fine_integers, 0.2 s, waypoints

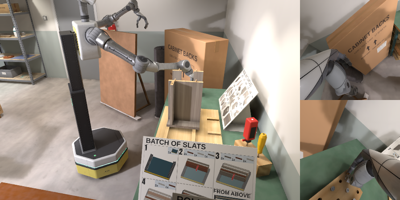R 772 -538 796, 0 0 -100, 95 -31 -1, 0, tips 17 40 133, 17 62 134, 7 47 76, -11 44 68. L 650 294 1187, -17 0 -98, -97 16 17, 67, tips 12 -9 134, 25 -93 135, 7 -93 136, -12 -93 132. Base. Camera -193 -1860 1509, 35 82 -45, 91 -40 -3
77197,-53753,79614,-25425,-18365,30,0,1699,4033,13276,1735,6213,13380,683,4741,7633,-1112,4353,6802,64999,29367,118655,19419,-22926,-1704,6747,1182,-917,13376,2498,-9288,13540,671,-9280,13553,-1156,-9332,13159,0,0,0

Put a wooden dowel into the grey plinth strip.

77206,-53744,79628,-25424,-18367,28,0,1649,4251,13219,1710,6100,13349,683,4741,7333,-1112,4353,6502,65008,29351,118651,19417,-22923,-1732,6746,1205,-840,13420,2567,-9221,13540,672,-9268,13551,-1154,-9344,13160,2,3,2
